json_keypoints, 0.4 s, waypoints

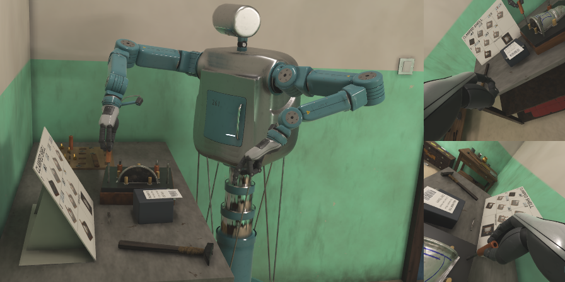R 599 -91 1028, 2 1 -100, 84 55 2, 9, tips 16 32 125, 21 58 125, 5 56 125. L 379 359 988, 0 0 -100, -95 30 0, 0, tips 33 -78 95, 29 -110 121, 5 -40 64. Base. Camera 1661 1331 1535, -72 -65 -26, -68 73 6
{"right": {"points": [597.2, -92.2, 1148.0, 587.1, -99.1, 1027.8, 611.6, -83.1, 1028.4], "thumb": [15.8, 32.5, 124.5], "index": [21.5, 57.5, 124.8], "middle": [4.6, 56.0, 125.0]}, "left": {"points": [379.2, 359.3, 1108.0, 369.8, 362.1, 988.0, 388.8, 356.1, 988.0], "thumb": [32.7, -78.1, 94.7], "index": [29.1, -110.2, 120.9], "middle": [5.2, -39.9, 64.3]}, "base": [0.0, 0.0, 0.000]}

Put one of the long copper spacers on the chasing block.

{"right": {"points": [597.3, -92.3, 1133.6, 591.1, -96.7, 1013.4, 607.8, -85.7, 1013.8], "thumb": [15.9, 45.5, 120.5], "index": [20.7, 48.9, 121.7], "middle": [4.8, 51.6, 123.0]}, "left": {"thumb": [32.7, -78.1, 94.6], "index": [29.1, -110.0, 121.0], "middle": [5.3, -39.9, 65.1]}, "base": [-0.4, -0.3, 0.000]}
